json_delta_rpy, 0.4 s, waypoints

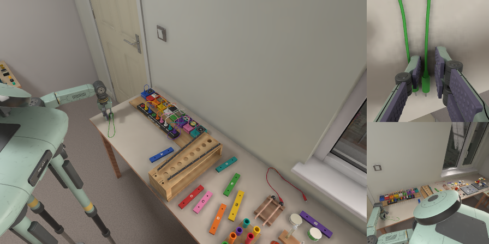R 744 -53 18, 0 0 -100, -27 96 0, 19. Base. Camera -392 -653 1108, 71 5 -70, 7 -100 -1

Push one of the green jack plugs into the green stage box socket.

{"arm": {"position": {"x": 18.4, "y": 2.4, "z": -0.1}, "rotation": {"roll": 0.0, "pitch": 0.0, "yaw": -0.1}}, "base": {"forward": -0.1, "left": -0.2, "turn_left": 0.0}}
